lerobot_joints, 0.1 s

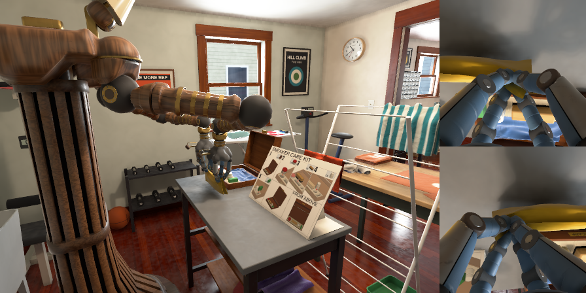R joints 41 83 -108 122 74 -74 43, 534 -84 111, 0 8 -100, 76 64 6, 5, tips 0 -15 179, 8 -3 183, -2 10 184, -14 2 180. L joints 45 73 -100 120 71 -85 26, 550 96 112, 0 -9 -100, -64 76 -7, 5, tips 0 12 179, 11 2 182, -1 -13 181, -13 -4 180. Torso joints 416. Base. Camera -6 -1088 539, 47 86 -22, 87 -49 -3
{"right_j1.pos": 41.1, "right_j2.pos": 82.8, "right_j3.pos": -107.6, "right_j4.pos": 121.6, "right_j5.pos": 74.5, "right_j6.pos": -74.4, "right_j7.pos": 42.9, "right_grip.pos": 3, "right_thumb_x.pos": 0.0, "right_thumb_y.pos": -14.9, "right_thumb_z.pos": 179.0, "right_index_x.pos": 8.0, "right_index_y.pos": -3.3, "right_index_z.pos": 182.8, "right_middle_x.pos": -2.5, "right_middle_y.pos": 10.0, "right_middle_z.pos": 183.7, "right_ring_x.pos": -13.9, "right_ring_y.pos": 1.6, "right_ring_z.pos": 180.5, "left_j1.pos": 45.0, "left_j2.pos": 72.5, "left_j3.pos": -100.4, "left_j4.pos": 119.5, "left_j5.pos": 70.9, "left_j6.pos": -84.9, "left_j7.pos": 26.0, "left_grip.pos": 3, "left_thumb_x.pos": 0.0, "left_thumb_y.pos": 11.5, "left_thumb_z.pos": 179.2, "left_index_x.pos": 10.8, "left_index_y.pos": 1.8, "left_index_z.pos": 182.4, "left_middle_x.pos": -1.4, "left_middle_y.pos": -13.0, "left_middle_z.pos": 180.6, "left_ring_x.pos": -12.8, "left_ring_y.pos": -3.8, "left_ring_z.pos": 179.8, "t1.pos": 415.6, "forward.pos": 0.0, "left.pos": 0.0, "turn_left.pos": 0.0}

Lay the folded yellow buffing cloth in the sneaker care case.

{"right_j1.pos": 33.9, "right_j2.pos": 81.4, "right_j3.pos": -105.8, "right_j4.pos": 117.9, "right_j5.pos": 74.5, "right_j6.pos": -75.6, "right_j7.pos": 47.4, "right_grip.pos": 0, "right_thumb_x.pos": 0.0, "right_thumb_y.pos": -9.2, "right_thumb_z.pos": 176.3, "right_index_x.pos": -6.8, "right_index_y.pos": -0.3, "right_index_z.pos": 175.9, "right_middle_x.pos": -0.1, "right_middle_y.pos": -6.2, "right_middle_z.pos": 175.6, "right_ring_x.pos": -2.2, "right_ring_y.pos": 0.1, "right_ring_z.pos": 174.1, "left_j1.pos": 51.4, "left_j2.pos": 73.9, "left_j3.pos": -101.4, "left_j4.pos": 119.7, "left_j5.pos": 72.2, "left_j6.pos": -83.7, "left_j7.pos": 19.2, "left_grip.pos": 0, "left_thumb_x.pos": 0.0, "left_thumb_y.pos": 4.0, "left_thumb_z.pos": 175.1, "left_index_x.pos": -4.7, "left_index_y.pos": -0.2, "left_index_z.pos": 173.9, "left_middle_x.pos": -0.3, "left_middle_y.pos": 0.1, "left_middle_z.pos": 173.2, "left_ring_x.pos": -1.3, "left_ring_y.pos": 0.2, "left_ring_z.pos": 173.4, "t1.pos": 415.6, "forward.pos": 0.0, "left.pos": 0.0, "turn_left.pos": 0.0}
